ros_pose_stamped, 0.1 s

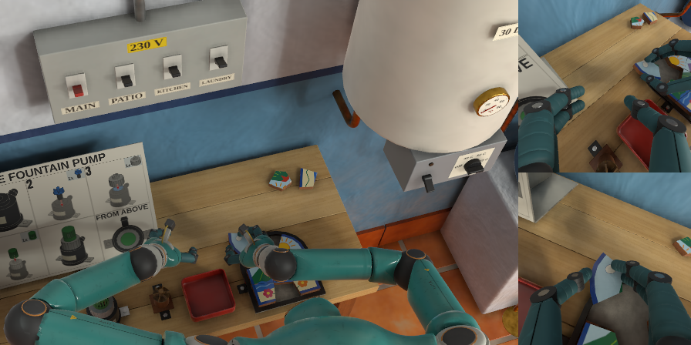R 456 149 50, 62 34 -71, 62 -76 19, 33, tips 0 -26 145, 12 17 144, -12 31 147. L 418 297 110, 59 -33 -74, -48 -88 1, 56, tips 0 37 146, 12 -36 147, -12 -37 147. Base. Camera -480 273 1811, 54 -9 -84, -5 -100 7
right_pose: {position: {x: 0.4557, y: 0.1490, z: 0.0501}, orientation: {x: -0.857, y: -0.344, z: -0.380, w: 0.044}}
right_gripper: {position: 0.0333}
right_thumb: {thumb_x: 0.0000, thumb_y: -0.0265, thumb_z: 0.1448}
right_index: {index_x: 0.0115, index_y: 0.0169, index_z: 0.1441}
right_middle: {middle_x: -0.0115, middle_y: 0.0310, middle_z: 0.1471}
left_pose: {position: {x: 0.4181, y: 0.2970, z: 0.1101}, orientation: {x: 0.904, y: -0.229, z: 0.348, w: 0.093}}
left_gripper: {position: 0.0562}
left_thumb: {thumb_x: 0.0000, thumb_y: 0.0369, thumb_z: 0.1456}
left_index: {index_x: 0.0115, index_y: -0.0362, index_z: 0.1469}
left_middle: {middle_x: -0.0115, middle_y: -0.0366, middle_z: 0.1470}
base: {forward: 0.0000, left: 0.0000, turn_left: 0.000}

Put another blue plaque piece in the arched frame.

right_pose: {position: {x: 0.4486, y: 0.1348, z: 0.0512}, orientation: {x: -0.894, y: -0.227, z: -0.386, w: -0.001}}
right_gripper: {position: 0.0185}
right_thumb: {thumb_x: 0.0000, thumb_y: -0.0153, thumb_z: 0.1415}
right_index: {index_x: 0.0115, index_y: 0.0167, index_z: 0.1446}
right_middle: {middle_x: -0.0115, middle_y: 0.0149, middle_z: 0.1430}
left_pose: {position: {x: 0.4176, y: 0.2976, z: 0.1099}, orientation: {x: 0.904, y: -0.229, z: 0.348, w: 0.093}}
left_gripper: {position: 0.0561}
left_thumb: {thumb_x: 0.0000, thumb_y: 0.0365, thumb_z: 0.1456}
left_index: {index_x: 0.0115, index_y: -0.0363, index_z: 0.1468}
left_middle: {middle_x: -0.0115, middle_y: -0.0364, middle_z: 0.1470}
base: {forward: 0.0001, left: 0.0000, turn_left: 0.000}
